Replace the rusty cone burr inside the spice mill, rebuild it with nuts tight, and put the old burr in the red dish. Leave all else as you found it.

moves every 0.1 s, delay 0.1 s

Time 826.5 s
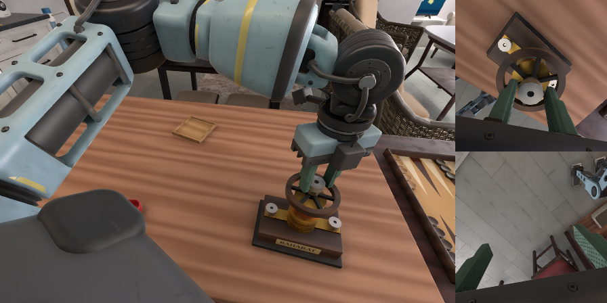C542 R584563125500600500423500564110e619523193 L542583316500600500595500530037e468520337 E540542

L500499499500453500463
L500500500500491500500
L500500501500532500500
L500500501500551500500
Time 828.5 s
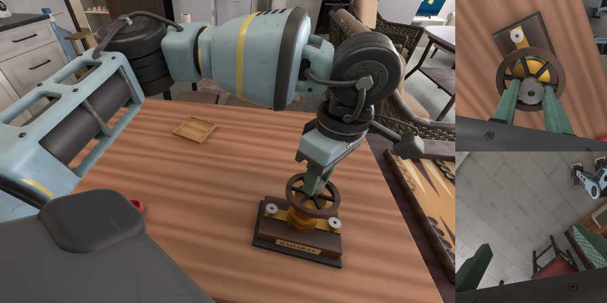C542 R584564125500600500423500564110e619523193 L542583316499600499415499448031e468531340 E540542

L501500500501555499500e499505502
L500500500501555499500
L500500500501555499500
L500500500501554499500e499504501
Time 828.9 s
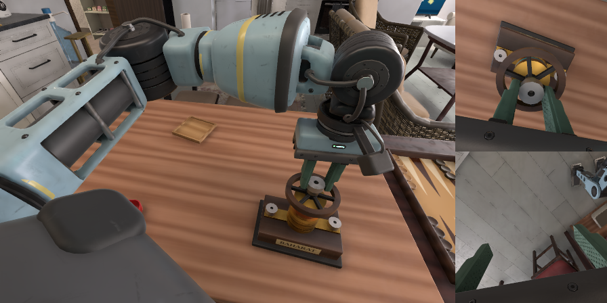C542 R584564125500600500423500564110e619523193 L542583316500600500404500527031e469533341 E540542

L500500500500554499500
L500500500500555500500
L500501500501555500500e501502500
L500501500501555500500
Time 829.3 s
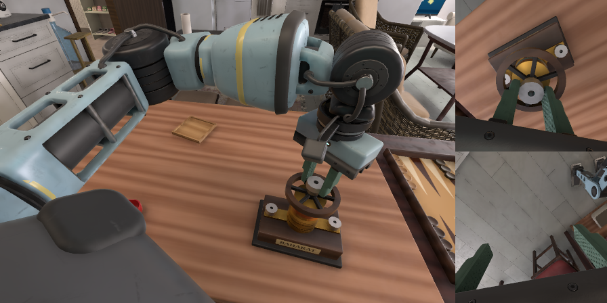C542 R584564125500600500423500564110e619523193 L542583316500600500454500589031e469535341 E540542

L499501501501551500500
L499501501501532500500
hold
hold
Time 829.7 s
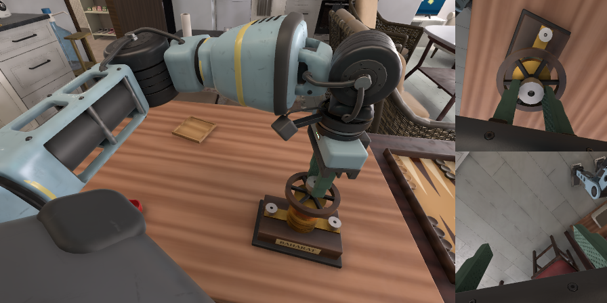C542 R584564125500600500423500564110e619523193 L542583316501600500511500599030e469537341 E540542

hold
L500500500500500500500
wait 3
L499500501500477500510
L499500501500454500506
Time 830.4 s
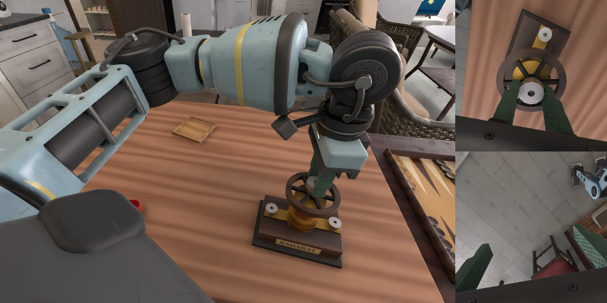C542 R584564125500600500423500564110e619523193 L542583316501600500507500600031e469537341 E540542

L500500500500446500500
L500500500499446500500e501494499
L500500500499446500500
L500500500499445500500
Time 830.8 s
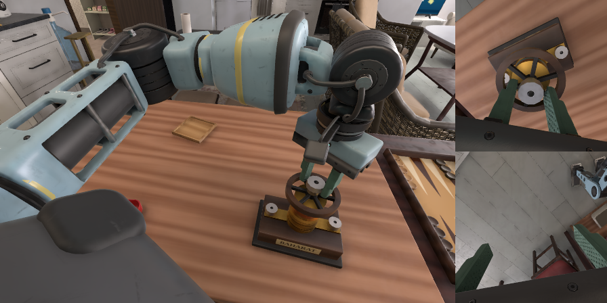C542 R584563125500600500423500564110e619522193 L542583316500600500434500575036e469535341 E540542

L501500500500445500500
L500500500500445500500e499493500
L500500500499446499500
L500500500499446499500
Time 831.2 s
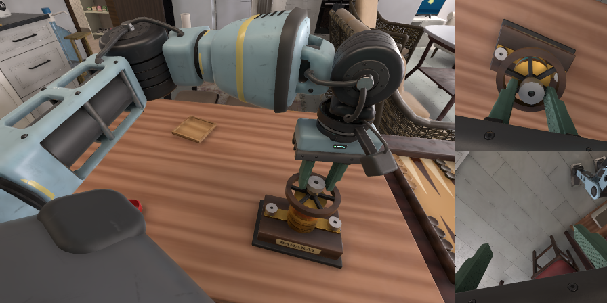C542 R584564125500600500423500564110e619523193 L542583316500600500400500502036e469533341 E540542

L500501500499445500500
L500500500500445500500e501492498
L500500500500446500500
L500499500499446500500
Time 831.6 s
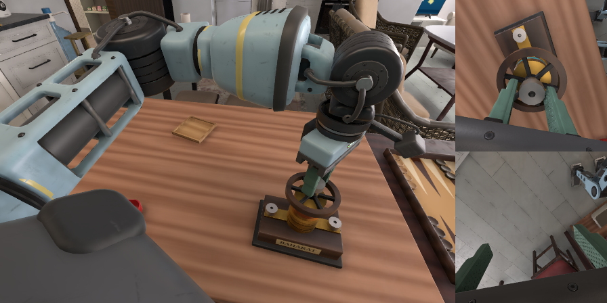C542 R584563125500600500423501564110e619522193 L542583316500600500430500429036e468531340 E540542

L500500500499445499500
L500500500500445499500e498493499
L500500500500446500500
L500500499499446500500
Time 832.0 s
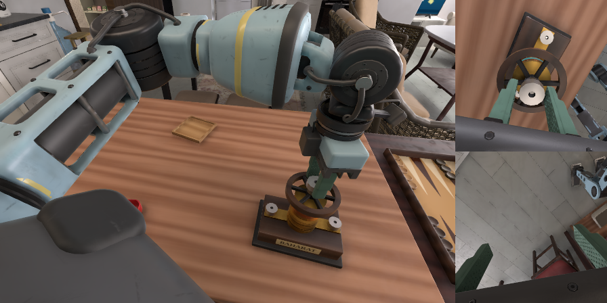C542 R584563125500600500423501564110e619522193 L542583316500600500504500400036e468529340 E540542

L500500499499445500500e500492498
L500500500499445500500
L500499500500445500500
L500501500500446500500e499492498
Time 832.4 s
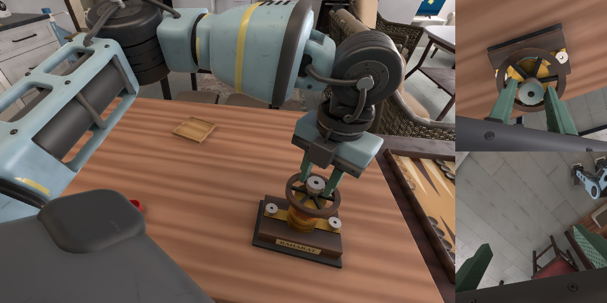C542 R584564125500600500423500564110e619523193 L542583316500600500576500434036e468526339 E540542

L500500500499446500500
L500500500499445500500
L500500500500445499500
L500500500500446500500e501489496
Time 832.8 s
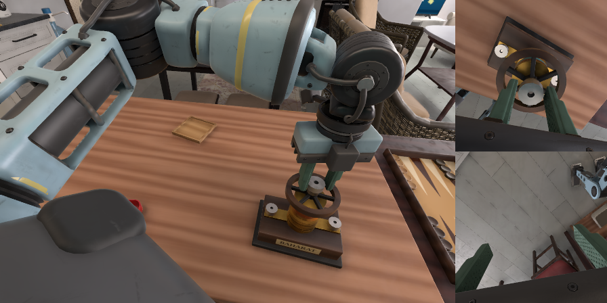C542 R584564125500600500423500564110e619523193 L542583316500600500599500510036e468523338 E540542

L500499500499446500500
L501499500499453500463
L500500500500490500500
L500501501501531500500
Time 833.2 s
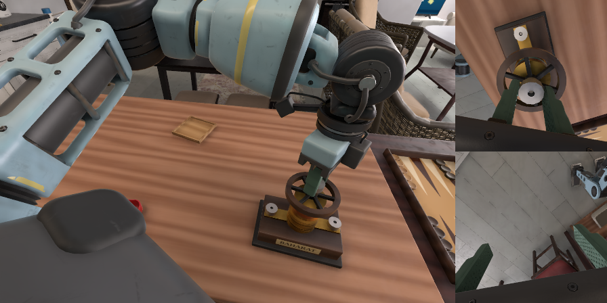C542 R584564125500600500423500564110e619523193 L542583316500600500570500571031e468519337 E540542

L500501501501551500500
L500501501501555500500e499508503
L500501501501555500500
L500501501501554500500
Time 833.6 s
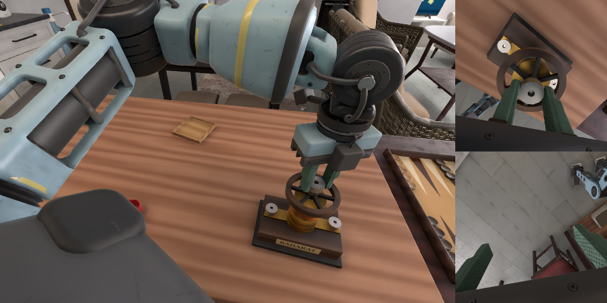C542 R584564125500600500423500564110e619523193 L542583316500600500600500506031e468522338 E540542

L500501501501555500500
L501501501501555500500e499506502
L501501501501554500500
L501501501501555500500
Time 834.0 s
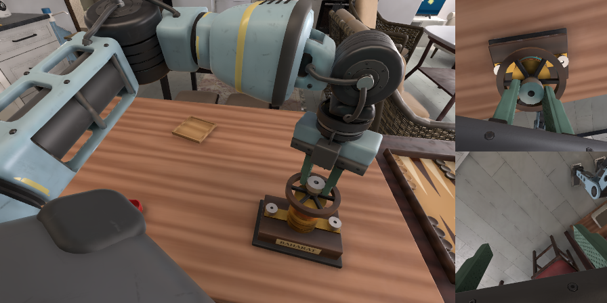C542 R584564125500600500423500564110e619523193 L542583316500600499573500431031e468525339 E540542

L501501501501555500500
L501501501501555500500e500504501
L501501501501554499500
L501501501502554499500
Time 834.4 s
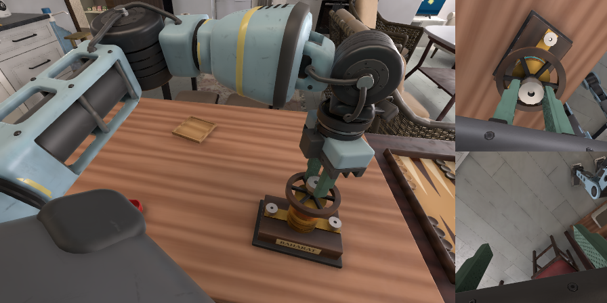C542 R584564125500600500423500564110e619523193 L542583316500600499499499400031e468528340 E540542

L501501501502555499500
L501501501502555500500
L501501501501554500500e499504501
L500501501501555499500
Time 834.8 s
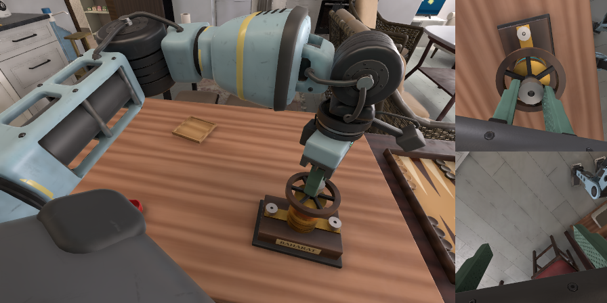C542 R584564125500600500423500564110e619523193 L542583316499600499427499432031e468531340 E540542

L500501501501555499500
L500501500501555499500
L500501500501554499500e499504501
L500501501501555499500
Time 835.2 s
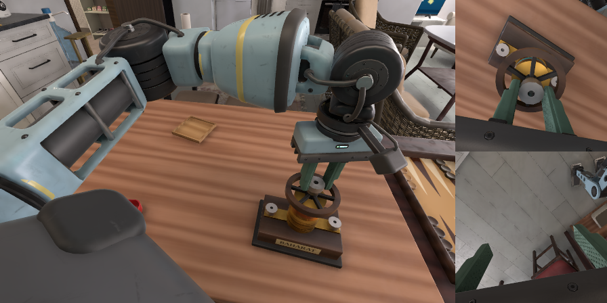C542 R584563125500600500423500564110e619523193 L542583316500600500400500507031e469534341 E540542

L500501501501555499500
L500501501501554500500
L500501501501554500500e501502500
L500501501501555500500
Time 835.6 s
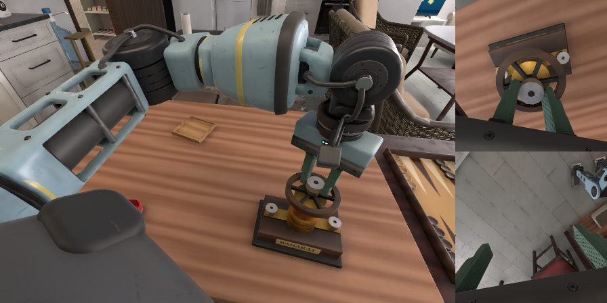C542 R584563125500600500423500564110e619523193 L542583316500600500436500577031e469536341 E540542

L500501501501555500500
L500501501501551500500
L500501501501532500500
L500501501501512500500
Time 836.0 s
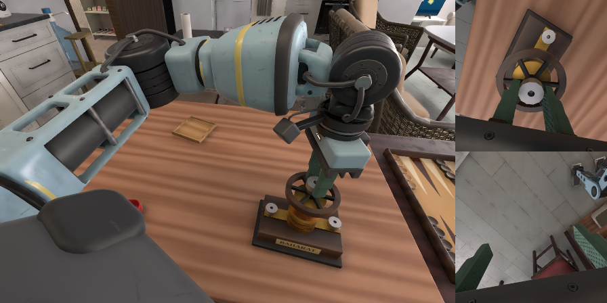C542 R584563125500600500423500564110e619523193 L542583316500600499507501600031e469537341 E540542

hold
hold
L500501501501477500510e498495500
L500501501501454500506
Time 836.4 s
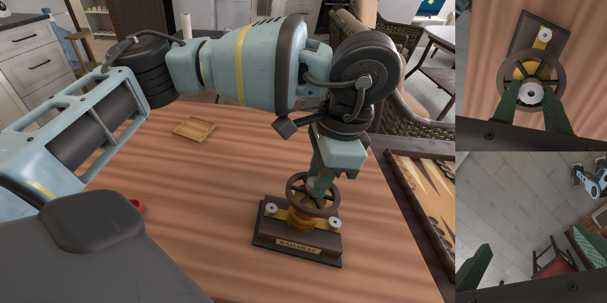C542 R584563125500600500423500564110e619523193 L542583316500600499508501600031e469538341 E540542

L500500500500446500500
L500500499500446499500
L500500500500445499500e498495500
L500500500499445500500
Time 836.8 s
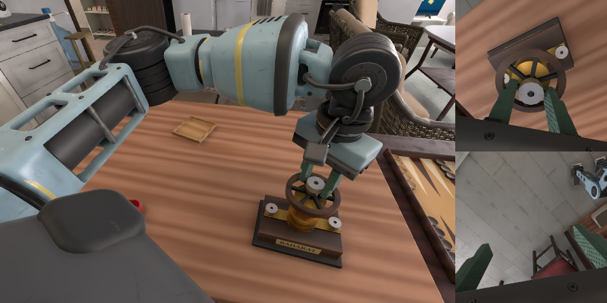C542 R584564125500600500423500564110e619523193 L542583316500600500434500575037e469536341 E540542

L500500500499446500500
L500500500499446500500e499492500
L500500500499446499500
L500499500500446500500
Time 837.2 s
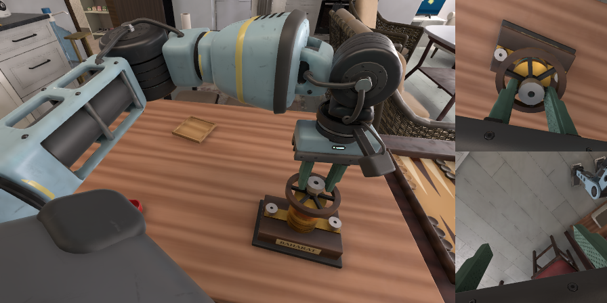C542 R584563125500600500423500564110e619523193 L542583316500600500400500503037e468533341 E540542

L500500500500446500500
L500500500499445500500
L500500500499445499500
L500500500500446499500e498492499
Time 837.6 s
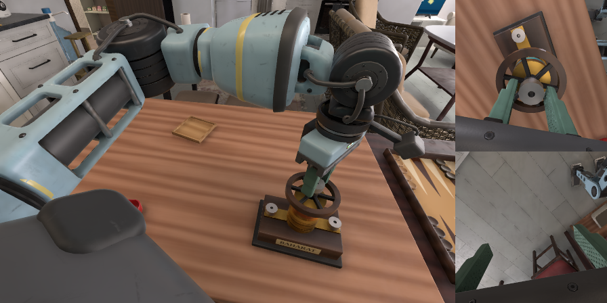C542 R584563125500600500423500564110e619523193 L542583316500600500429500430037e468532340 E540542

L500500500500446500500
L500499500499446500500
L500500500499446500500
L500500500499445500500e500492498
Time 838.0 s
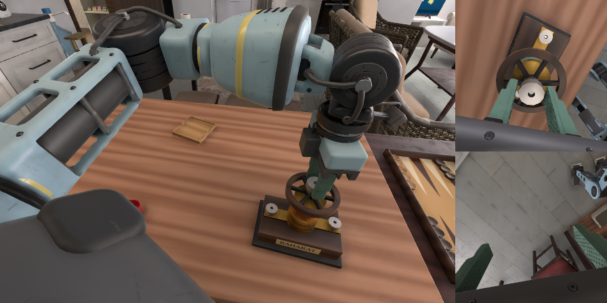C542 R584564125500600500423500564110e619523193 L542583316500600500502500400037e468529340 E540542

L500500500500445500500
L500500500500446500500
L500500499499446499500
L500500500499446499500e498491498
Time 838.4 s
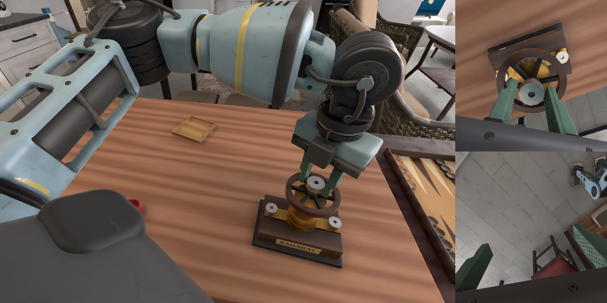C542 R584563125500600500423500564110e619522193 L542583316500600500574500433037e468526339 E540542

L500500500499446500500
L501499500500446500500
L501500500500446500500
L500500500499453500463
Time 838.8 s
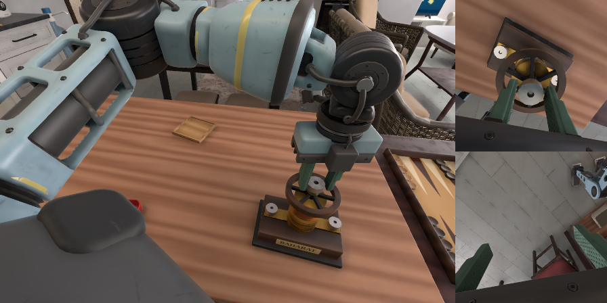C542 R584563125500600500423500564110e619523193 L542583316500600500600500507037e468523338 E540542

L499501500499491500500
L500500500500532500500e499502501
L501500500501552500500
L500500500501556500500
